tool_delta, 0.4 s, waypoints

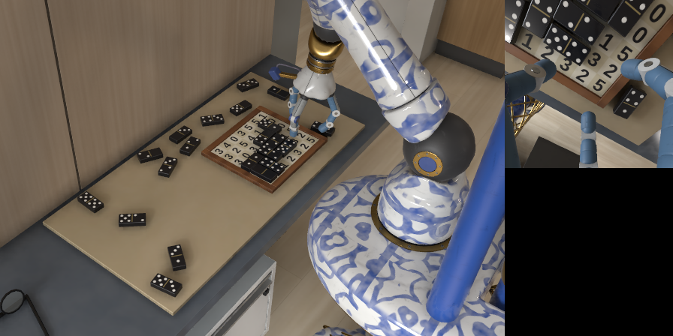R 161 919 1154, -13 99 -5, 54 11 84, 71, tips 0 -44 146, 38 22 146, -38 21 146. Base. Camera 995, 3 68 74, 100 -5 0

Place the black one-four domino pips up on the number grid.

R482559517497490492502t500499500i501500500m499500500
